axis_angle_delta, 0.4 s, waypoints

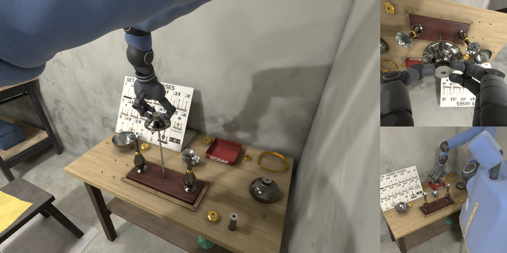R 274 -701 1083, 21 -21 -95, 86 51 8, 28, tips 0 -28 159, 15 22 161, -15 23 160. Base. Camera -375 -378 1493, 67 -50 -54, -61 -79 -2

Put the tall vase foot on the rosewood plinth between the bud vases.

position: 0.1 0.0 -16.0; rotation: -0.93 -0.24 0.28 0.1; gripper: 1.3; thumb: 0.0 1.3 -0.6; index: 0.0 -1.2 -0.6; middle: 0.0 -1.0 -0.4
base: 0.0 0.0 0.0
